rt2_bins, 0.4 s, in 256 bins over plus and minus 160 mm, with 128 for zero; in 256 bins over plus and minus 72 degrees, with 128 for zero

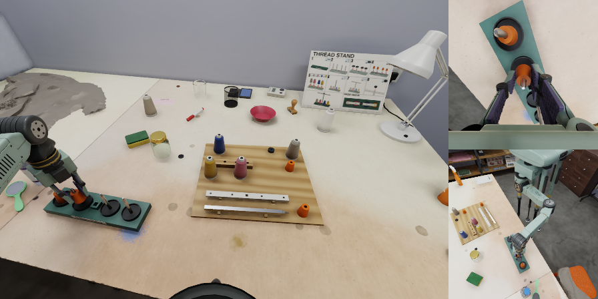R 667 393 827, 0 1 -100, 74 -67 0, 28. Base. Camera 238 -12 1347, 73 -11 -67, -15 -99 0

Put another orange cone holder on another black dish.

0 128 128 116 128 128 128 254 128 128 128
